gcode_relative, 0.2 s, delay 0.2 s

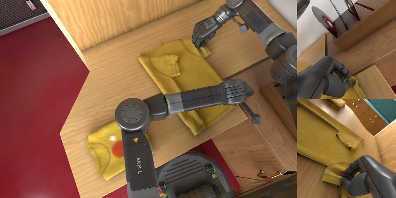R 657 -214 826, 0 0 -100, 1 100 0, 0, tips 17 44 122, 20 58 126, 5 53 124, -13 51 122, -27 53 110. L 365 -230 824, 0 1 -100, -21 98 1, 0, tips 16 -43 122, 23 -58 126, 4 -56 125, -12 -50 120, -27 -53 109. Base. Camera 245 159 1532, 33 -8 -94, -33 -94 -3

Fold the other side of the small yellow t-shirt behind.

T1 G91 G1 X-0.3 Y1.4 Z7.9 A-0.4 B-0.1 C0.0 S0.0
T1 M100 (ring) 0.0 -1.5 0.0
T1 M100 (little) -0.5 -1.6 0.0
T2 G91 G1 X0.3 Y1.1 Z5.9 A-0.8 B-0.1 C0.5 S0.0
